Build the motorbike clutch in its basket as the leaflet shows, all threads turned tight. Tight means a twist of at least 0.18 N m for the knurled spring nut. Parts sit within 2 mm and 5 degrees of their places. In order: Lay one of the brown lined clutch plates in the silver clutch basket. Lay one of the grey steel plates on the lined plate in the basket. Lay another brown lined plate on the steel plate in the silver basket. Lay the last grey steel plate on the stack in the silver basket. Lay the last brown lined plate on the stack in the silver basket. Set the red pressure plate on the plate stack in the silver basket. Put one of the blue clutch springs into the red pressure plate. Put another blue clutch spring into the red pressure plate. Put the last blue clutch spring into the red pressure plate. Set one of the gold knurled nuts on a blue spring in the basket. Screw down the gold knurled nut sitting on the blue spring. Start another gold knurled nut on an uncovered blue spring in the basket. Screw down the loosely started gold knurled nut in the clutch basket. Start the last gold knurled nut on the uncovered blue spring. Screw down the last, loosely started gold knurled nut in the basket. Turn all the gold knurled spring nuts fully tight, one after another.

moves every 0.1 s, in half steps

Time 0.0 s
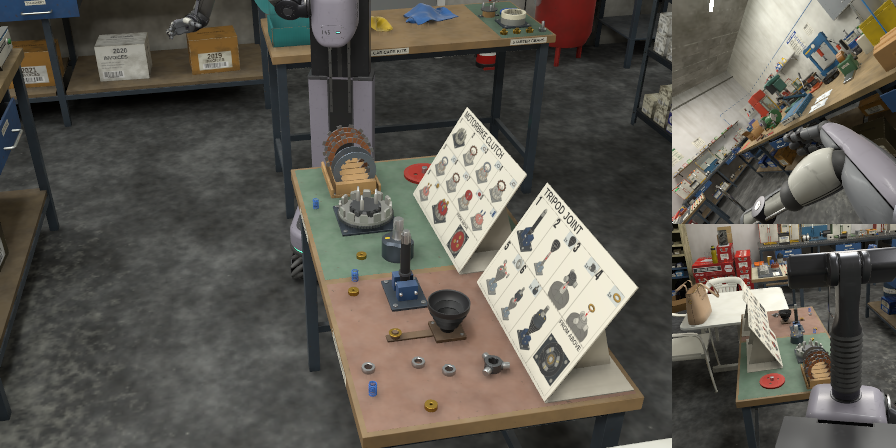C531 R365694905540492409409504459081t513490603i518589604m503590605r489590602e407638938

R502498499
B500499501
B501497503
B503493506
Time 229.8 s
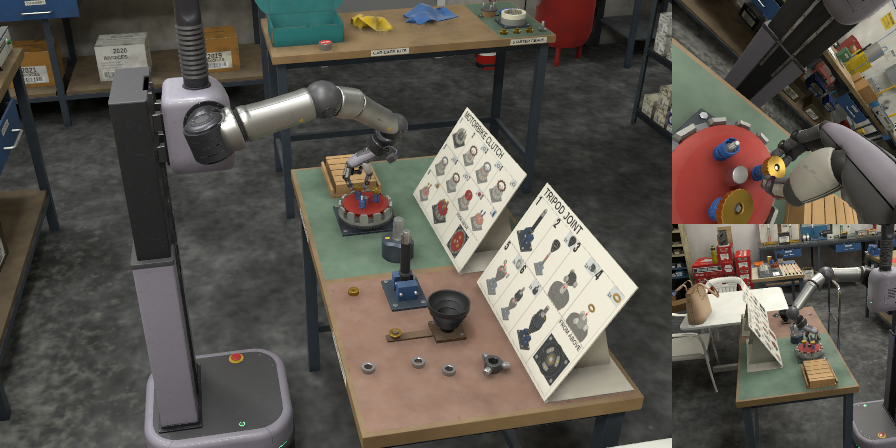C531 R508753726500600500401500512019t513524604i520555605m505554605r492534554e486672684

R498498501499588498500t501514495m500492497e507454449
R498498501500620500500t502516495i499490497m500491497r500500498
R498498501500636500500r500500498
R498498501500642500500t504519494i498490497m499491497r500500498
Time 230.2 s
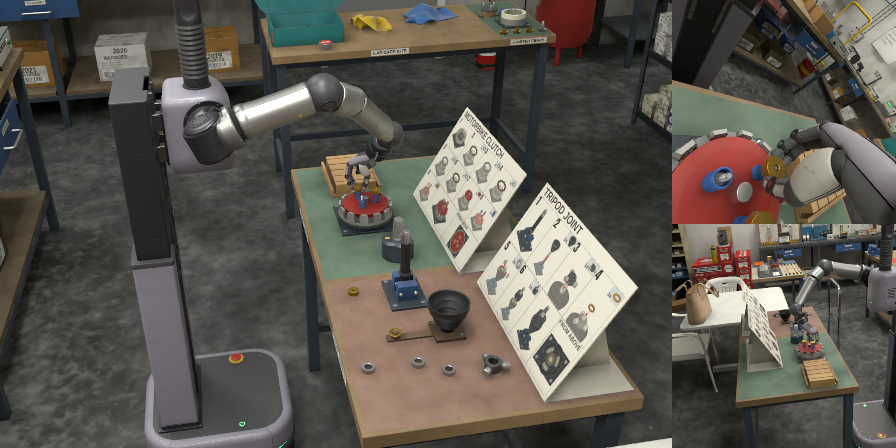C531 R508753727500600500421501561018t512524604i521554605m506553605r492534551e487663675

R498498501500644500500t504520493i498490497r500500498
R498498501502644499500t504523492i498489497m499490496r500500498
R498498501502642499500r500500498
R498498501500642500500t505523492r500501498
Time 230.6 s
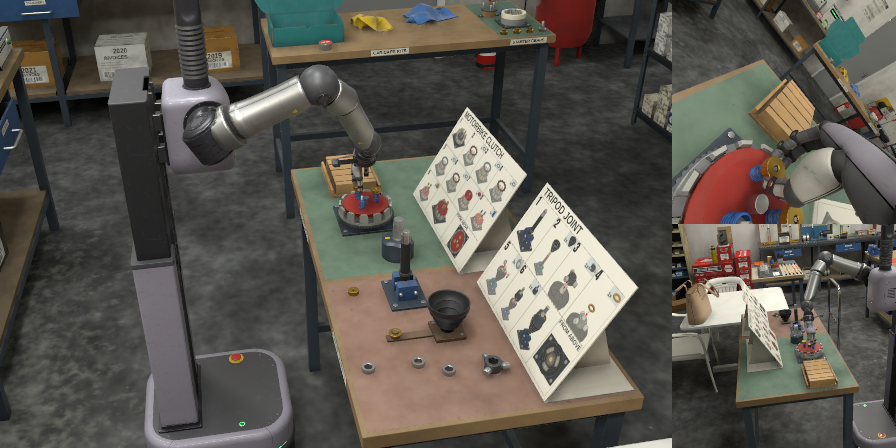C531 R508753727500600500500500600017t511523604i521553605m505552605r492534549e485654663

R498498501500642500500e498494456
R498498501498642501500
R498498501498642501500e513528489
R498498501498642501500t506524491m500492496r499501499
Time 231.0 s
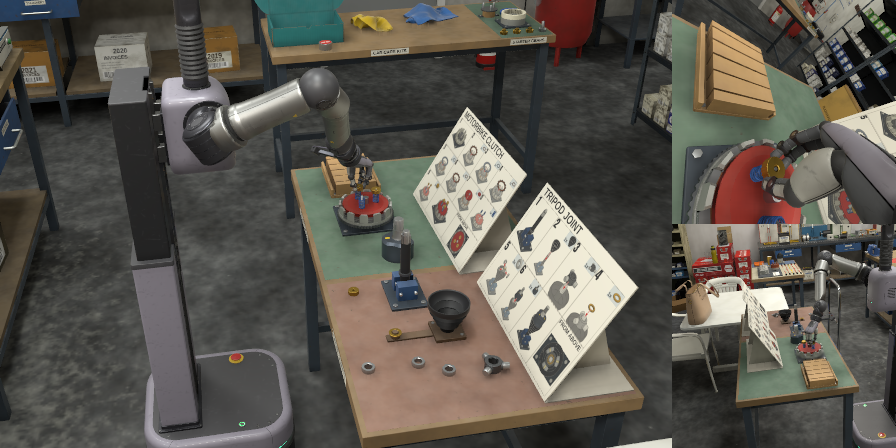C531 R509753726499600500565501576017t511523604i521553605m505552605r492535548e485654658

R498498501499644498500
R497498503499644498500
R497498503499644498500
R497498505499642498500
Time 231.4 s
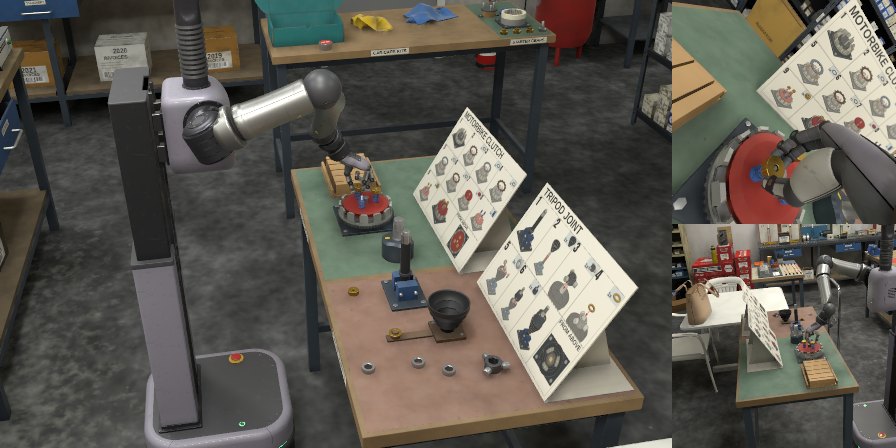C531 R508753726499600500600501506017t512524604i521554605m505552605r491536547e487659668

R499498504499642498500
R499498504499642498500
R499498504500642500500
R499498504500644500500
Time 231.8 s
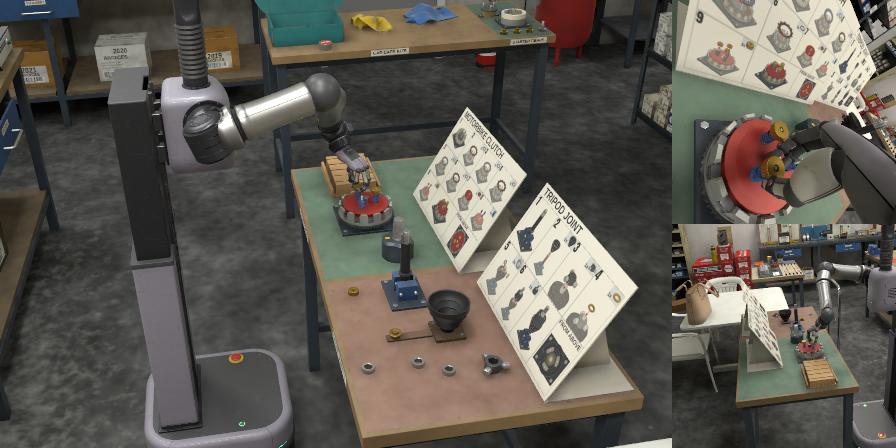C531 R508753726500600501567501425017t512523604i521554605m505552605r491536547e486666680

R499498504500644500500
R501498504500644500500
R501498504500644500500
R501498504500644500500
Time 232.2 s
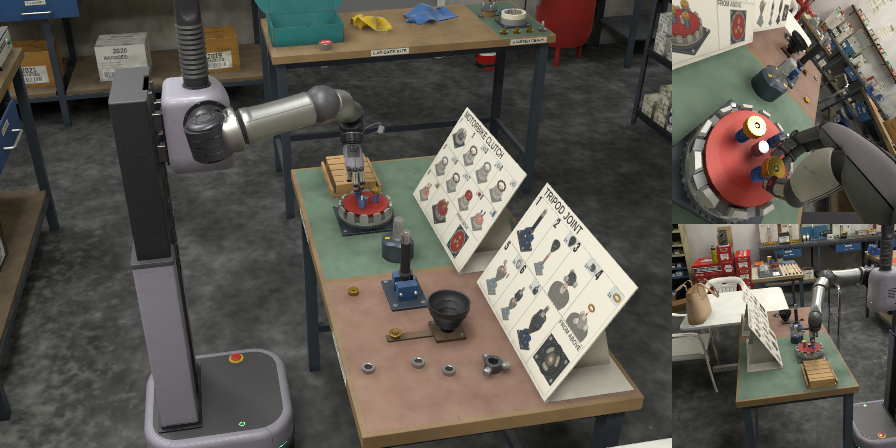C531 R508753726500600501492501400017t511524604i521554605m505553605r491536547e486676687

R501498502500644500500t507523492i497488496
R501498502500644500500
R501500502500644500500
R501500502500644500500
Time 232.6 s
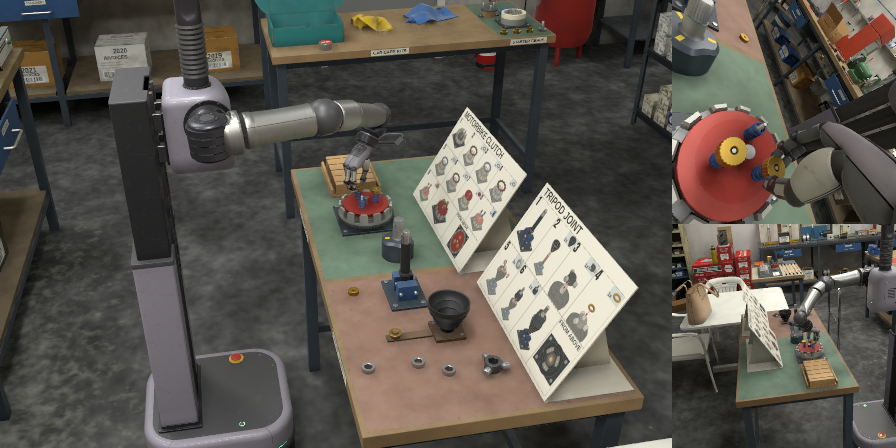C531 R508753726500600501423501436017t511524604i520554605m505553605r491536547e487684687

R500498500500638500500
R500498500500616500500t509522491m499490496
R500498500498588501500
R500498500500568500500
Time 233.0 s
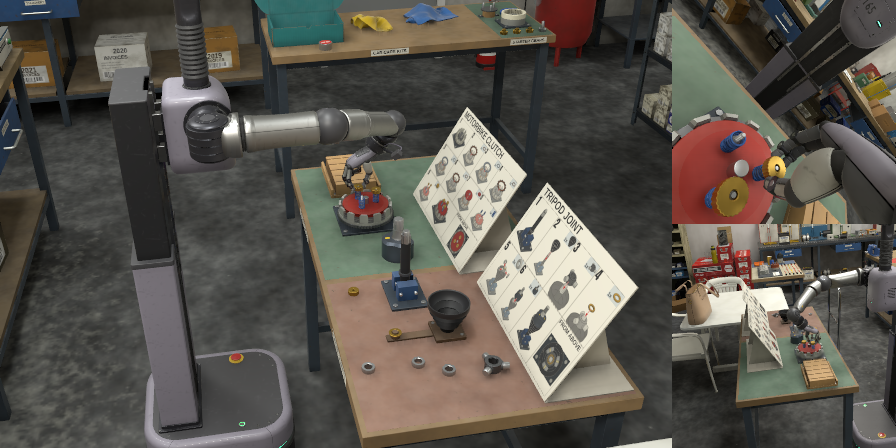C531 R508753726500600500401500489017t510524604i520554605m505553605r491536547e490685677

R498498501500558500500
R498498501500554500500
R498498501500550500500
R498498501500536500500t511522491
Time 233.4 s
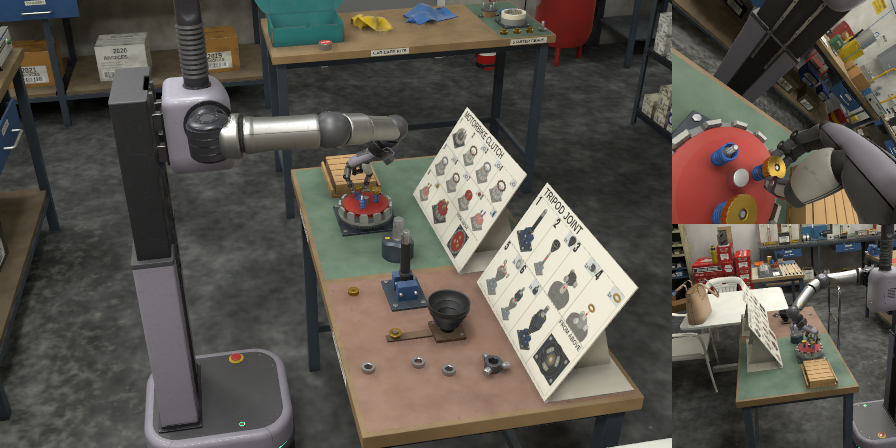C531 R508753726500600500402500520017t510525603i520554605m504553605r491536547e491684669

hold
hold
hold
R498498501t512522491i498487495
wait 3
R497498499
Rt513523491
R497496499
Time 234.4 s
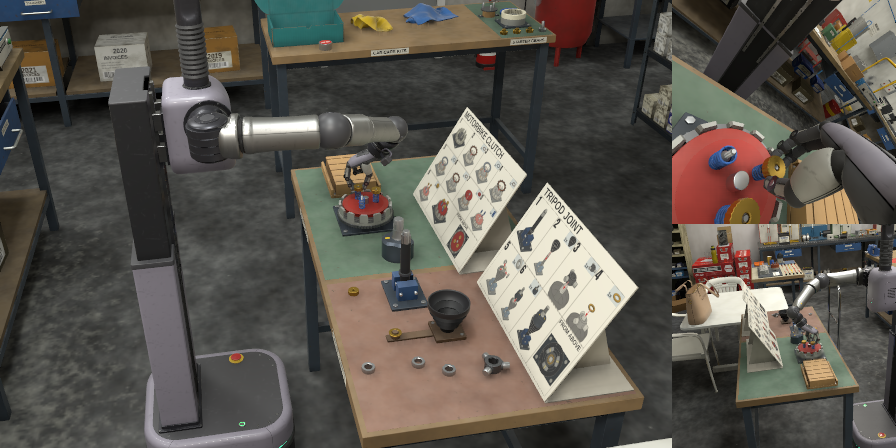C531 R508753726500600500404500528016t510525604i520554605m504553605r491536547e491684667

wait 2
Rt507512497i498493498m500495498
Rt499500500i500499500m500499500
Rt500499500i500502500m500502500
Rt501498500i500503500m500503500
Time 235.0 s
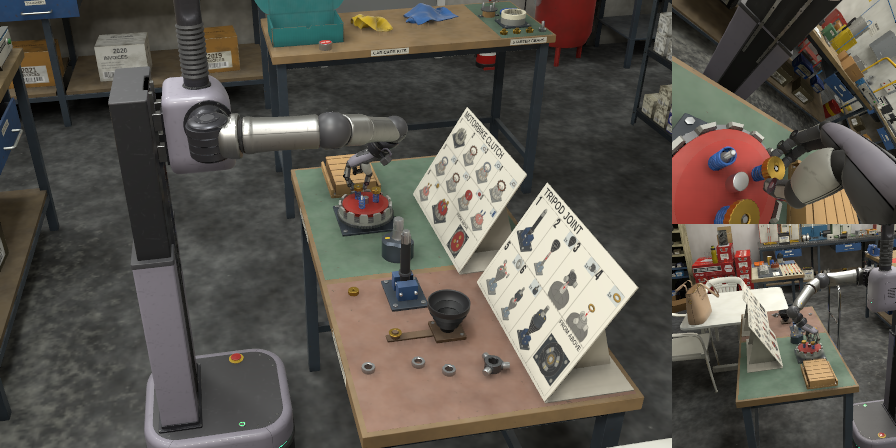C531 R508753726500600500404500528019t509523604i521554605m504554605r491536547e492684667

Rt502497500i500504500m500504500
Rt502492500i500508500m500508500r500499502
Rt502491500i500509500m500509500r500499504
Rm501507500r500499504
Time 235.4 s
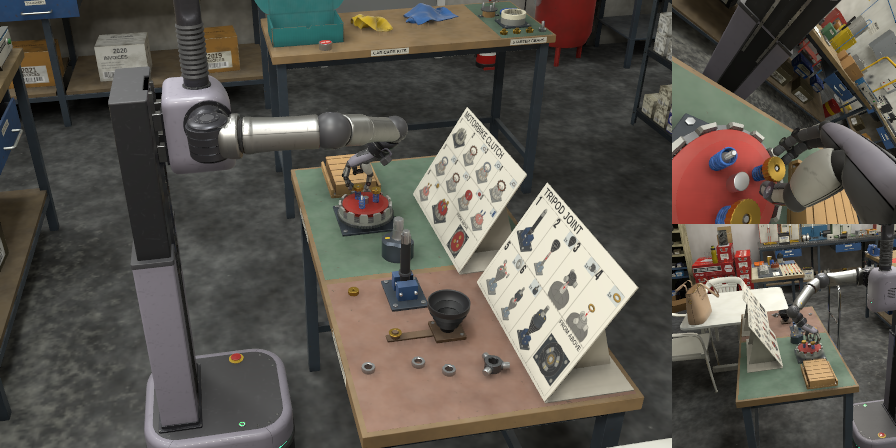C531 R508753726500600500404500528033t511516604i521562605m504562605r491535548e492684667

Rr501499505
Rr501499505
Rt501500501
Ri499500500
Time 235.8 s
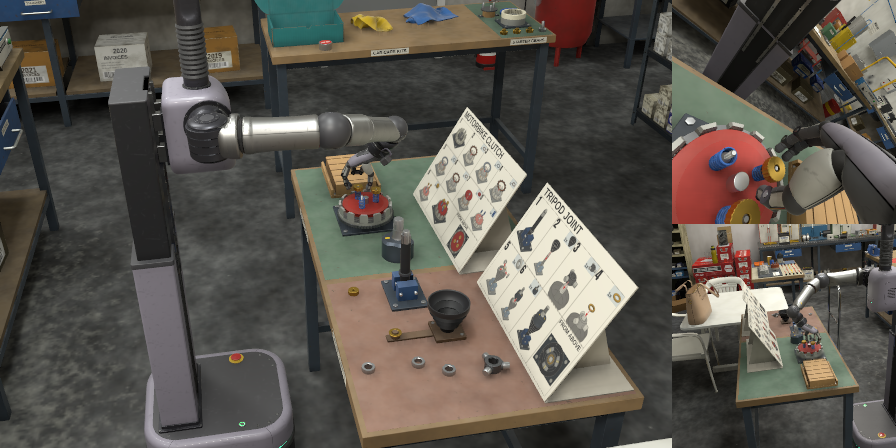C531 R508753726500600500404500528041t512513604i521566605m505565605r492534554e492684667

R495488497500476500500
R489466493500432500500
R489456493500392500500
R490466495500368500500
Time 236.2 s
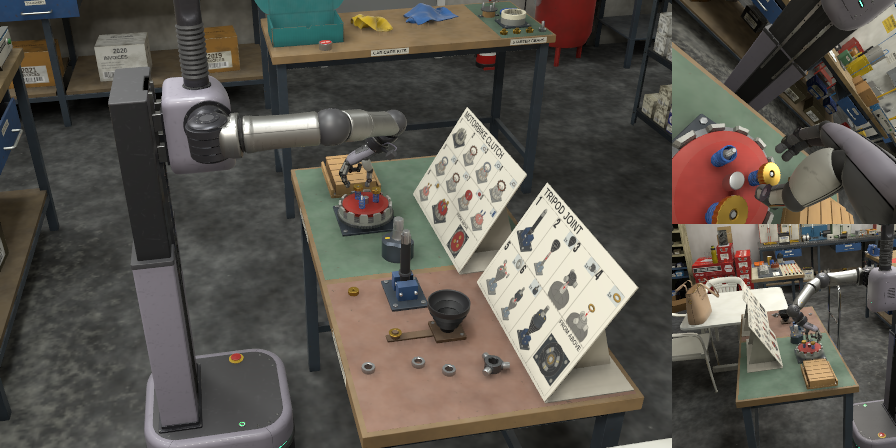C531 R508750725500600500400500508040t513513605i520566605m505565605r492534555e491682671

R494482500500360500500
R496492499498358501500
R498496501498356501500
R498496501498356501500
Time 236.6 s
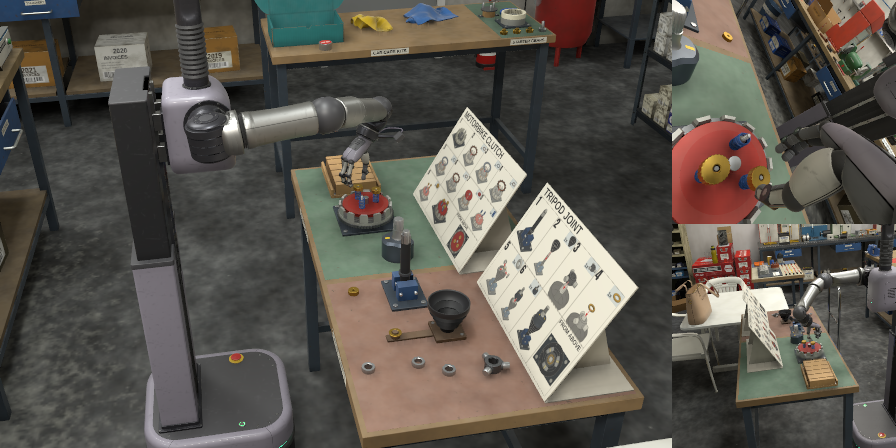C531 R507747725500600501430501428040t513513605i520566605m505565605r492534555e488680683

R498498501500356500500
R498498501500356500500
R498498501500356500500
R498498501500356500500
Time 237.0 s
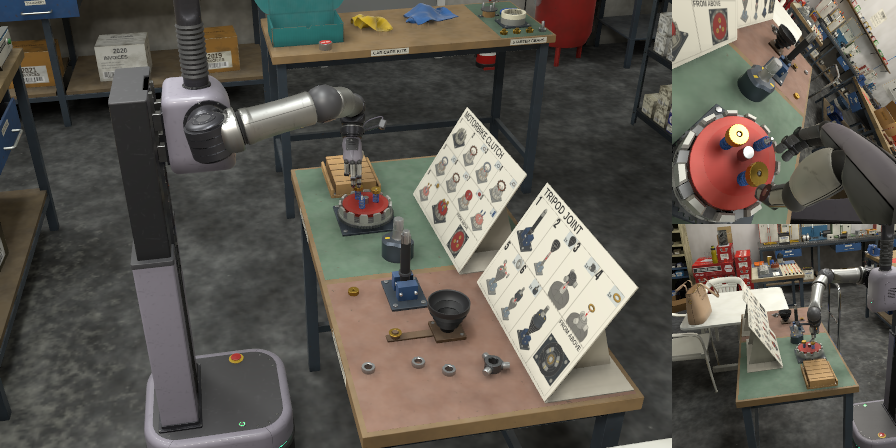C531 R507747725500600501504501400040t513513605i520566605m505565605r492534555e487673684

R498498501500356500500
R497498499498356501500
R482498483497356499500
R452498455497356499500
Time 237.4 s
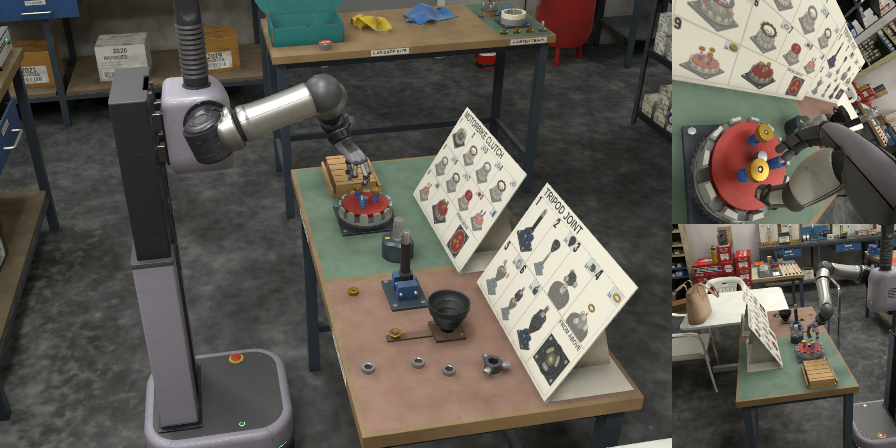C531 R507747725500600500575500434040t513513605i520566605m505565605r492534555e487664676

R428498427500356500500
R414498406501356502500
R421498393499356503500
R433498385499356503500e442464298
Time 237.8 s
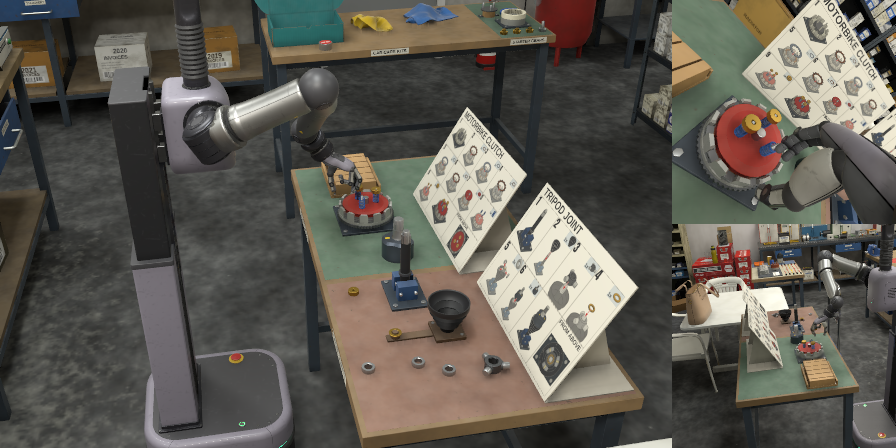C531 R497747711500600500600500509040t513513605i520566605m505565605r492534555e485653653

R448498380499354503500
R460498376501354502500
R472498375503354501500
R477498371502354499500
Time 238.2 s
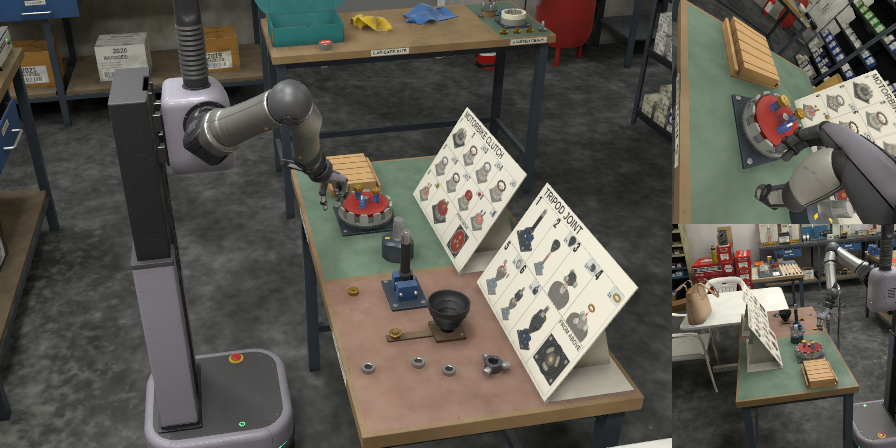C531 R490747691500600500562500579040t513513605i520566605m505565605r492534555e469648623

R483498365500354500500
R487500359498354501500
R493502355496356501500e493502492
R496502354494356502500
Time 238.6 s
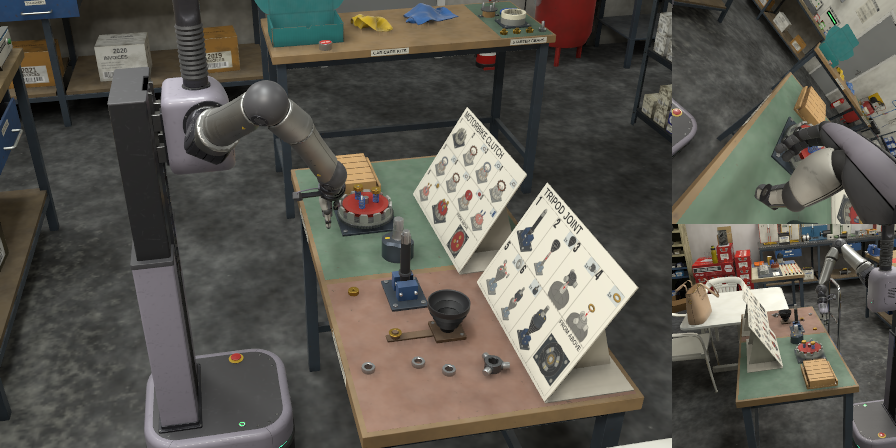C531 R488747669501600501485499599040t513513605i520566605m505565605r492534555e460645616

R503506360496380501500
R514512369496422501500
R529526383
R547540398
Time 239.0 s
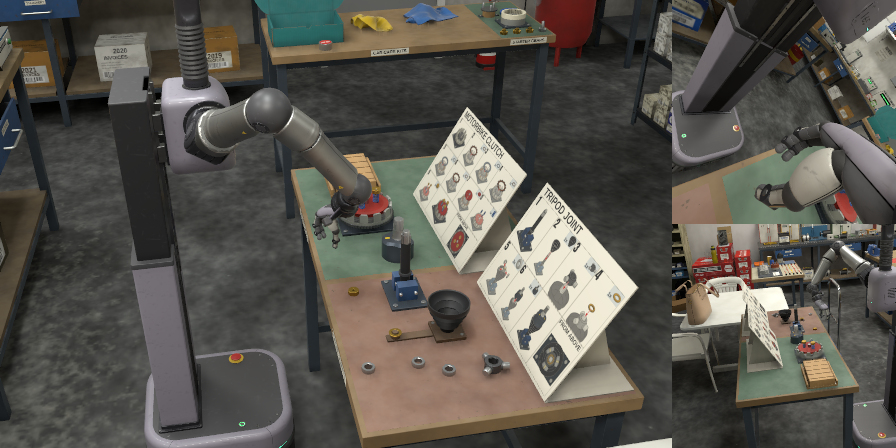C531 R489749648501600501437500578040t513513605i520566605m505565605r492534555e462649614

R564554414
R581566425
R572560445
R548540467
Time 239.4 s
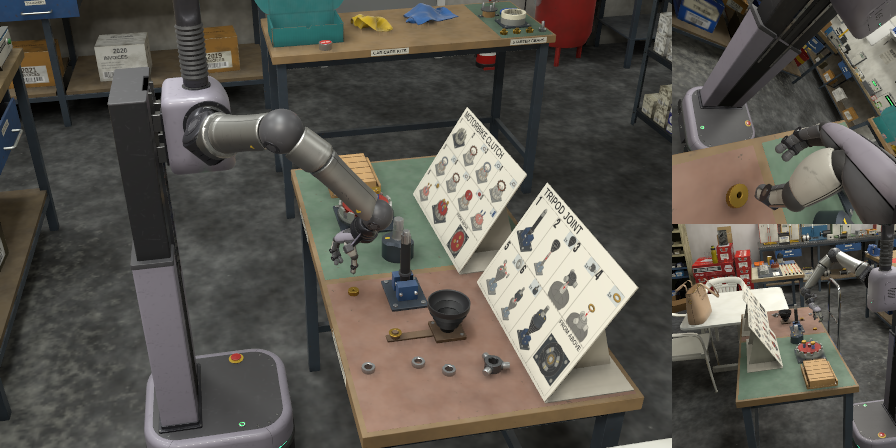C531 R500759634500600500436500577040t513513605i520566605m505565605r492534555e468660613

hold
hold
hold
hold
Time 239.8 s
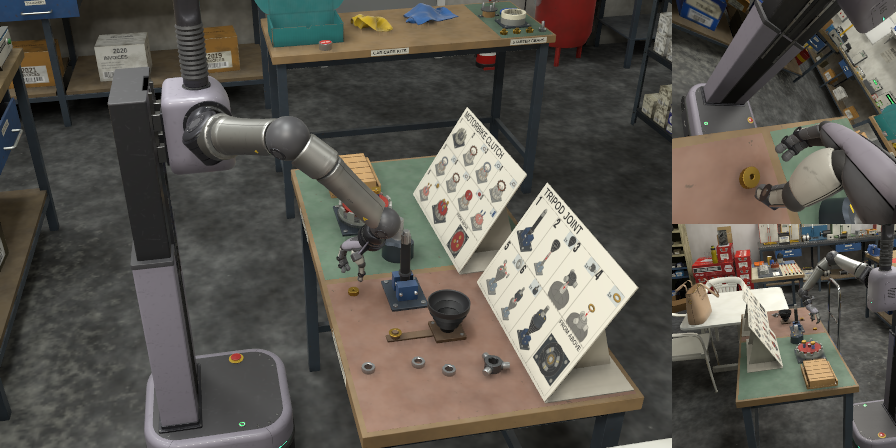C531 R503761633500600500436500577040t513513605i520566605m505565605r492534555e470663613

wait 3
R501498502
hold
hold
R499498503
hold
hold
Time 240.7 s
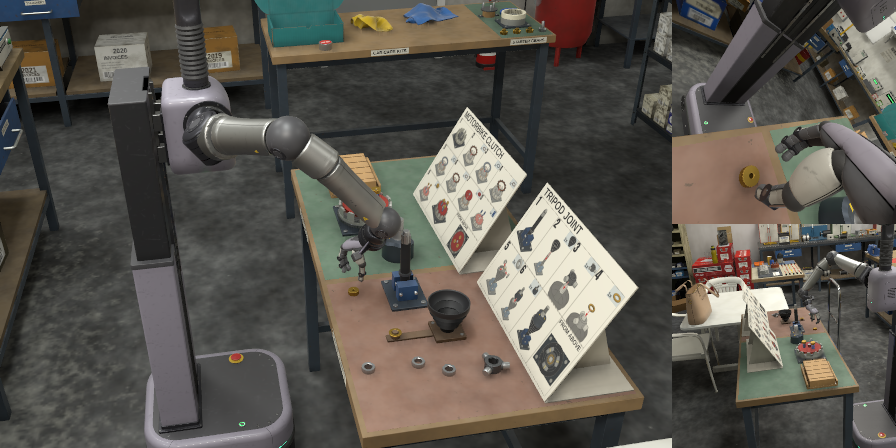C531 R503761633500600500436500577040t513513605i520566605m505565605r492534555e470663613

R499520503
R498542501501500502500
R498554501
R498552501
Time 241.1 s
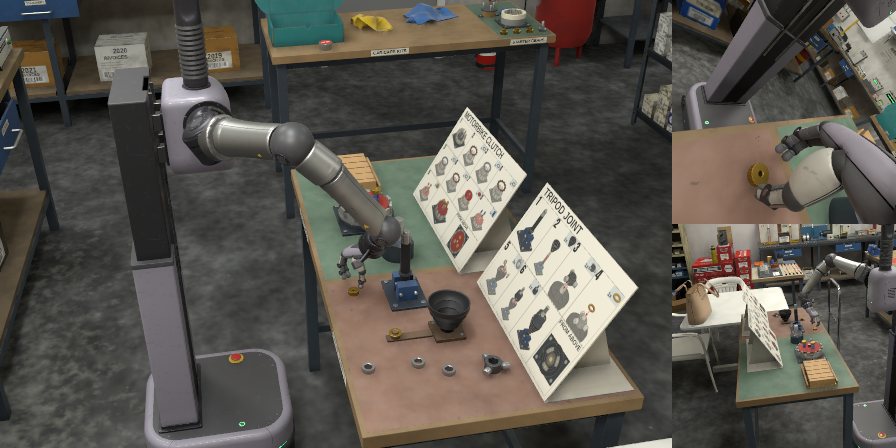C531 R503767633499600500436500577040t513513605i520566605m505565605r492534555e472667614

R499544503
R499538503
R499526503
hold
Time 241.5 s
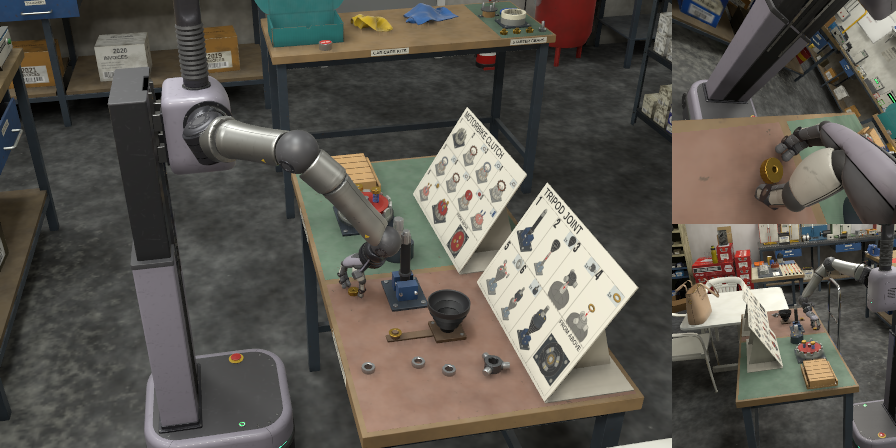C531 R503773633499600500436499577040t513513605i520566605m505565605r492534555e475672615

hold
R498500501
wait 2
Rt500506500i500495500m500495500
hold
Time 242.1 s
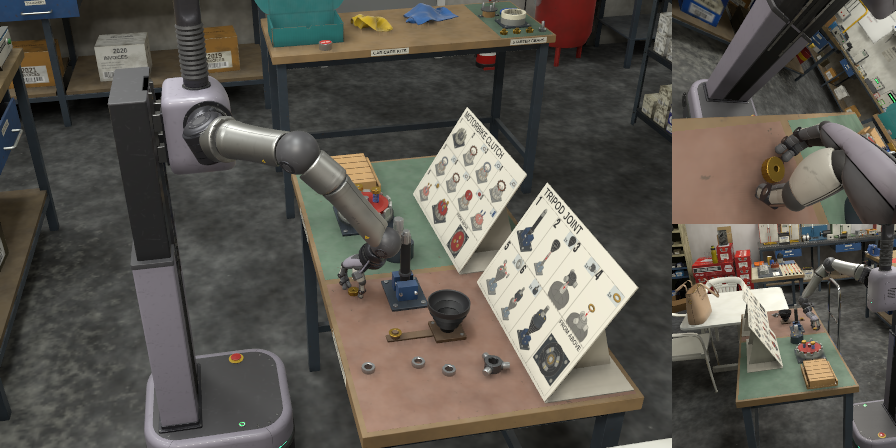C531 R503773633500600500436500577036t513515605i520563605m505563605r492534555e475672615

Ri500495500m500495500
Rt500505500i500495500m500495500
Rt500505500i500495500m500495500
Rt500506500i500495500m500495500
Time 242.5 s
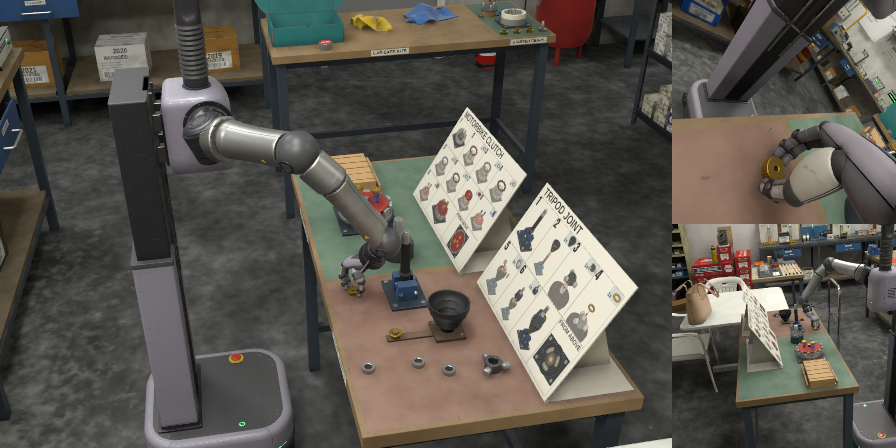C531 R503773633500600500436500577025t513520605i520557605m505557605r492534555e475672615

Rt500506499i500495500m500495500
Rt500506499i500495500m500495500
Ri500499500m500498499
Rt501512497i500496499m500496498r500500499
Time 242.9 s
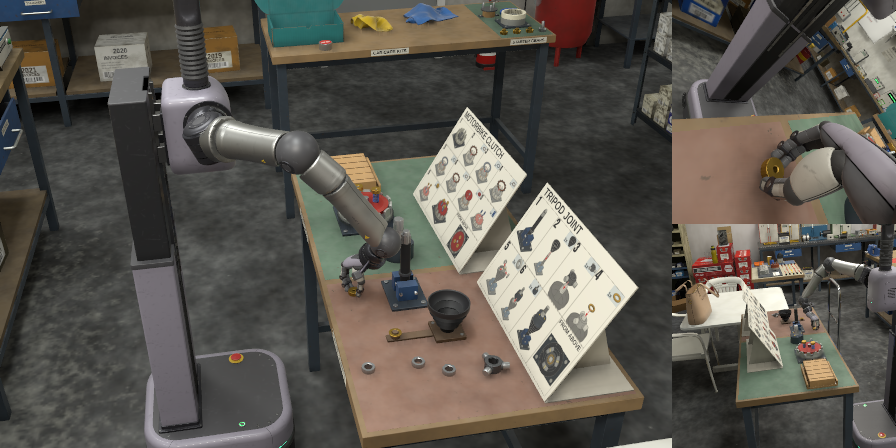C531 R503773633500600500436500577021t513522605i520555606m505554606r492534555e475672615

Rt502519494i499493497m500493496r500500497
Rt502520493i499491497m499492496
Rt502520494i498490497m499491497
Rt502519494m499491497r500500498
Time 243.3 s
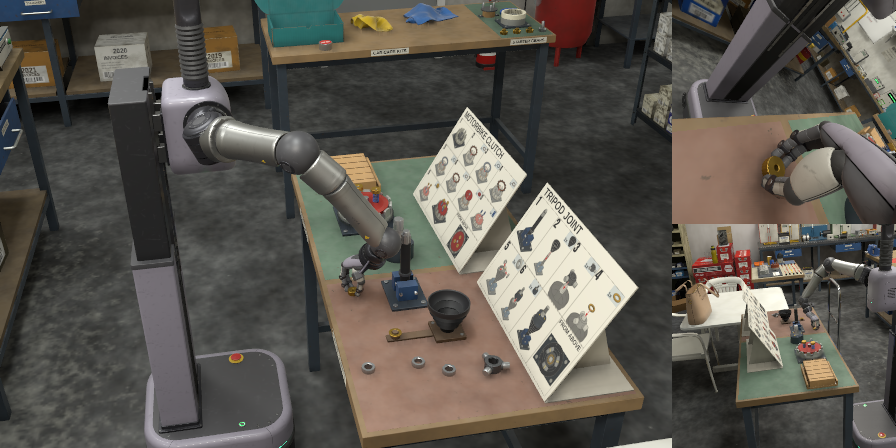C531 R503774633500600500436500577018t513524604i520555605m505554605r492534552e475672615

Rr500500498
Rr500500498
hold
Rr500500498
R498494501
R499478503
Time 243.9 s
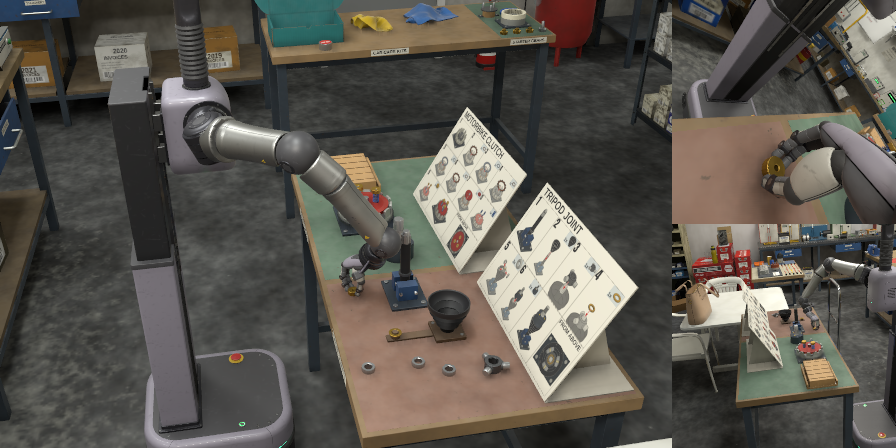C531 R503773633500600500436500577018t513524604i519555605m505554605r492534549e475672615

R499456504r500501499
R501430516500492500500
R502410531500484500500
R502396546498474501500e491426524
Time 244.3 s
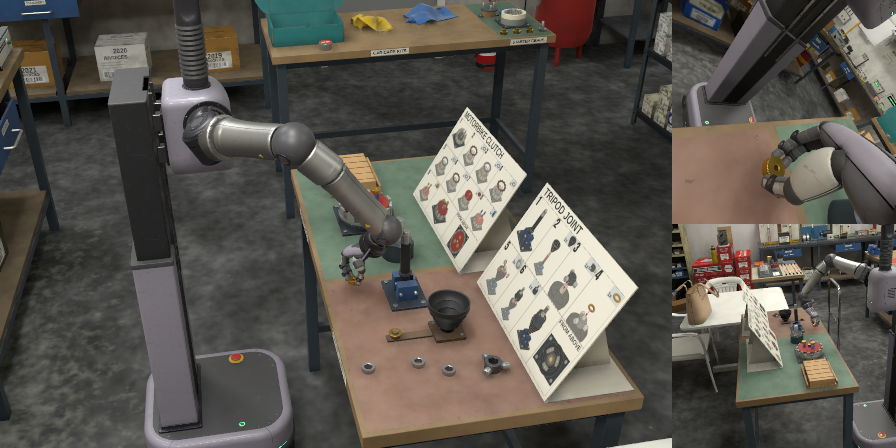C531 R503766634500600500435499576018t513524604i519555605m505554605r492535548e473666615

R502392558498468501500t501518494r499501499e494424533
R505400572498466501500e502434544
R505414585500466500500e508446550
R507436599500464500500
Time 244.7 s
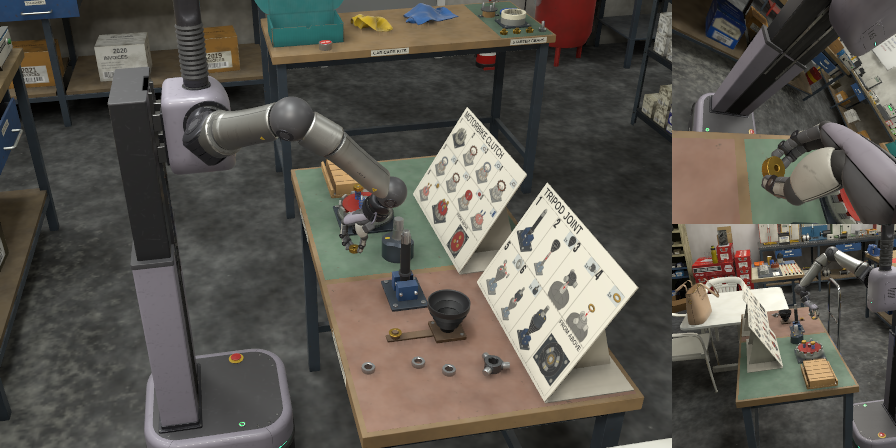C531 R504748645500600500421500561018t512524604i519555605m505554605r491536547e473655621

R507456611500464500500
R509474623500464500500
R509486630501466502500
R509494636501466502500
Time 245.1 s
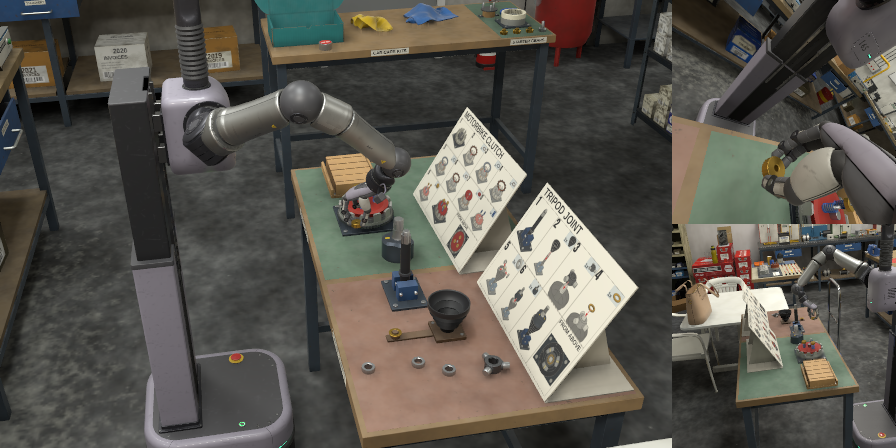C531 R506742664500600499410500544018t512524604i519555605m505554605r491536547e478651633

R509498636500466500500
R508500639502464499500
R508502639502464499500
R508504639502466499500
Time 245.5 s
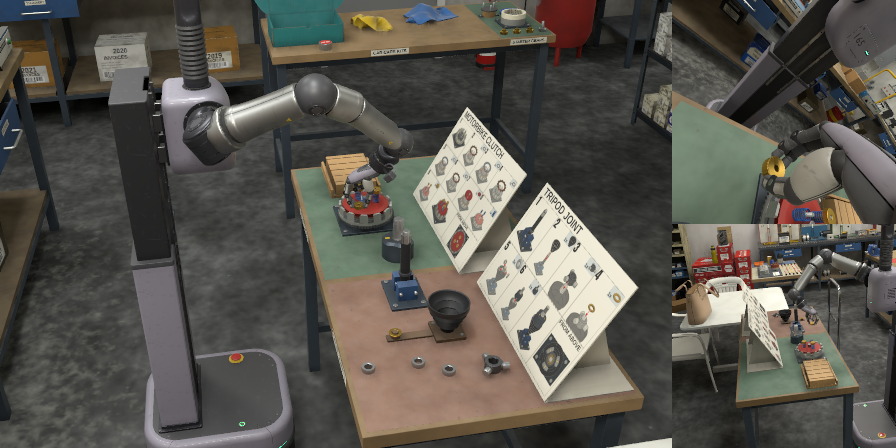C531 R508742686500600499403500525018t512524604i519555605m505554605r491536547e484654650

R509510636500466500500
R508520634500466500500
R508530626502466499500
R503526592502476499500
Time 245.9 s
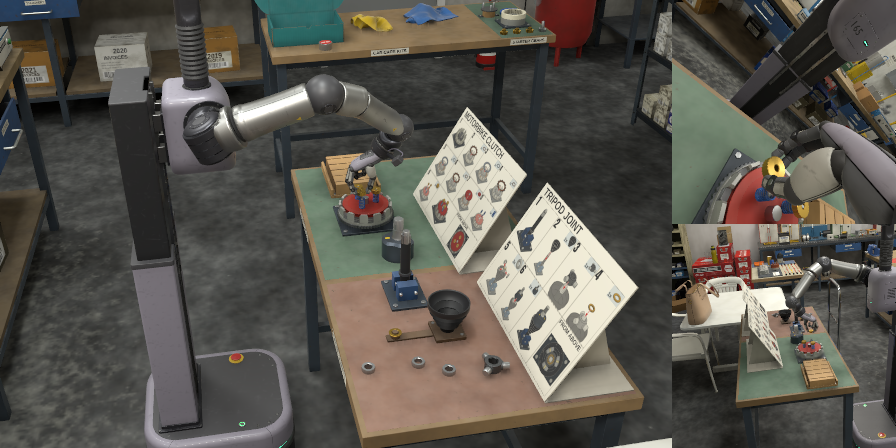C531 R510745707499600499400499506018t512524604i519555605m505554605r491536547e488663668

hold
hold
hold
hold
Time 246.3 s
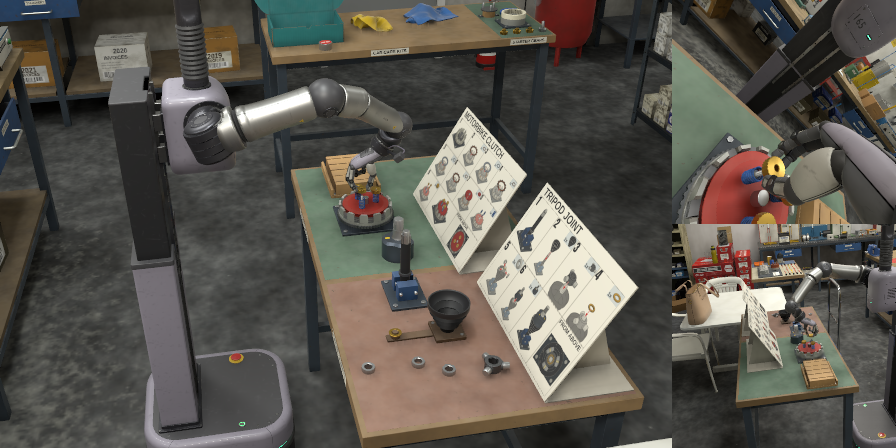C531 R510747714499600500400499501018t512524604i519555605m505554605r491536547e488666674

hold
R500508500
R501518497
R501526497
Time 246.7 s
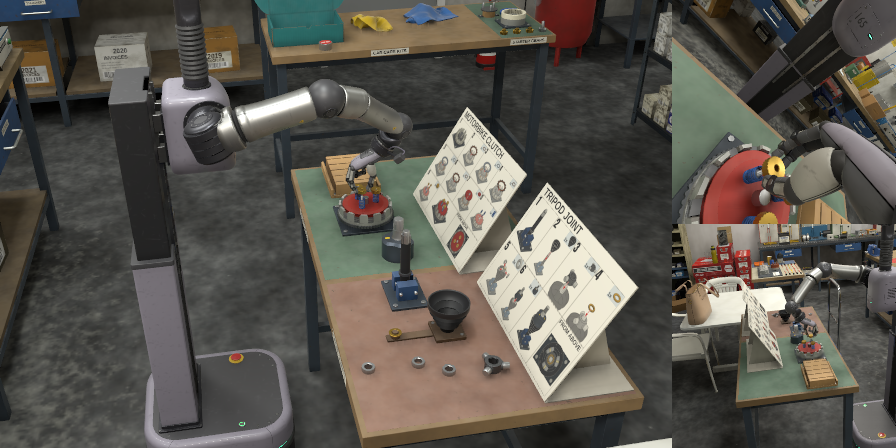C531 R511749713500600500400500501018t512524604i519555605m505554605r491536547e488667674

R500526500i499489496r500501500
hold
R498508501
hold
